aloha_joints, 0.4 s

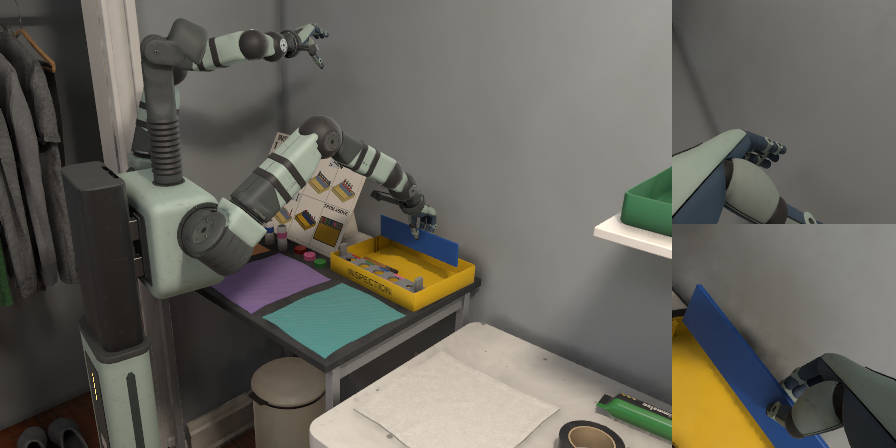R joints 133 -1 2 81 -9 -11 -4, 658 -144 106, 5 8 -100, 98 19 6, 0, tips 12 34 103, 16 48 104, 3 47 104, -10 44 101. L joints 169 2 52 77 76 8 9, 546 138 560, 79 18 -58, -44 -49 -75, 80, tips 12 7 104, 18 -85 106, 3 -86 105, -11 -86 102. Torso joints 663. Base. Camera -382 -1270 757, 53 76 -38, 82 -57 0
[2.944, 0.036, 0.902, 1.350, 1.329, 0.136, 0.157, 0.99, 0.012, 0.007, 0.104, 0.018, -0.085, 0.106, 0.003, -0.086, 0.105, -0.011, -0.086, 0.102, 2.321, -0.011, 0.030, 1.419, -0.152, -0.199, -0.065, 0.00, 0.012, 0.034, 0.103, 0.016, 0.048, 0.104, 0.003, 0.047, 0.104, -0.010, 0.044, 0.101, 0.663, 0.000, 0.000, 0.000]

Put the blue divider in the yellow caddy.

[2.944, 0.036, 0.902, 1.351, 1.329, 0.136, 0.157, 0.99, 0.012, 0.007, 0.104, 0.018, -0.085, 0.105, 0.003, -0.086, 0.105, -0.011, -0.087, 0.102, 2.311, -0.044, 0.037, 1.389, -0.090, -0.247, 0.004, 0.00, 0.016, 0.058, 0.090, 0.017, 0.031, 0.095, 0.004, 0.043, 0.103, -0.010, 0.042, 0.100, 0.663, 0.000, 0.000, 0.000]
